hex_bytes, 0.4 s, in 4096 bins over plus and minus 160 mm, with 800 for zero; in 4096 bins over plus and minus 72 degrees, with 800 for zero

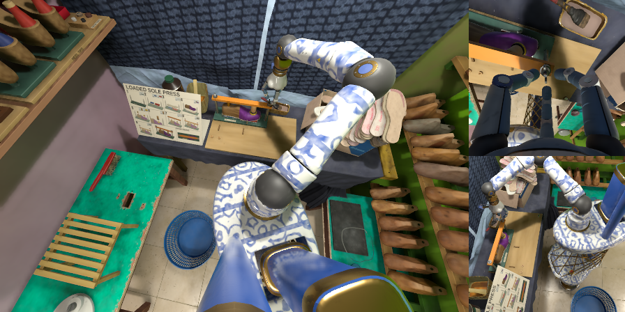R 191 612 595, 0 100 0, 91 0 -42, 29, tips 0 -22 147, 19 11 146, -19 11 146. Base. Head -15 66. Camera 1569, 0 91 41, 100 0 0

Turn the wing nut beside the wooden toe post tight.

7F97F88D87FD7FD4C1CBB800800800800800800800800800800800800800800
